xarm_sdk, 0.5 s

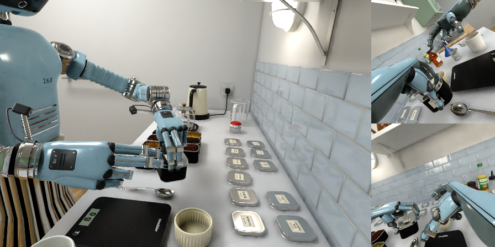R 473 -211 200, 19 84 -50, 98 -14 14, 108, tips 16 23 126, 26 155 127, 7 155 127, -9 63 71, -21 61 63. L 528 -57 127, 9 -15 -99, -46 87 -17, 83, tips 16 -38 129, 25 -138 128, 6 -138 128, -10 -65 57, -22 -62 51. Camera 640 -619 415, -11 95 -30, 99 13 3
right.set_servo_cartesian([472.5, -211.4, 200.1, 164.1, -58.6, 95.8])
right.set_gripper_position(850)
right.move_thumb(16.1, 23.0, 126.4)
right.move_index(25.8, 155.2, 127.3)
right.move_middle(6.5, 155.1, 127.3)
right.move_ring(-9.2, 63.1, 71.3)
right.move_little(-20.6, 60.6, 62.9)
left.set_servo_cartesian([527.5, -56.9, 126.7, -170.1, 0.3, -151.8])
left.set_gripper_position(654)
left.move_thumb(16.2, -38.5, 128.7)
left.move_index(25.5, -138.0, 127.8)
left.move_middle(6.1, -138.1, 127.6)
left.move_ring(-10.0, -64.7, 57.5)
left.move_little(-21.9, -62.1, 51.0)

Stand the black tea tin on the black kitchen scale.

right.set_servo_cartesian([492.0, -180.6, 104.4, 166.6, -53.8, 95.8])
right.move_thumb(16.1, 22.8, 126.3)
right.move_index(25.9, 155.2, 127.3)
right.move_ring(-10.0, 63.3, 71.2)
right.move_little(-20.4, 60.5, 63.0)
left.set_servo_cartesian([499.7, -109.5, 108.7, -164.4, 0.0, -170.9])
left.set_gripper_position(540)
left.move_thumb(16.2, -55.8, 129.6)
left.move_index(24.5, -122.8, 128.8)
left.move_middle(6.9, -122.0, 127.4)
left.move_ring(-10.3, -65.0, 57.2)
left.move_little(-21.2, -62.1, 50.9)
